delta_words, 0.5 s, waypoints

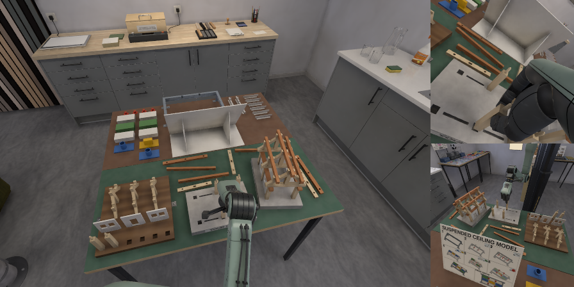R 35 747 403, 0 100 3, -11 -3 99, 3, tips 20 39 148, 22 69 150, 8 54 75, -14 52 67. Base. Head 44 45. Camera 863, 0 71 70, 100 0 0

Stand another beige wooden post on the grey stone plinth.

R left 1 down 4 near 2 tipaway 1 cw 2 close 3t502514496i502486495m500500500r500499501 B500500500
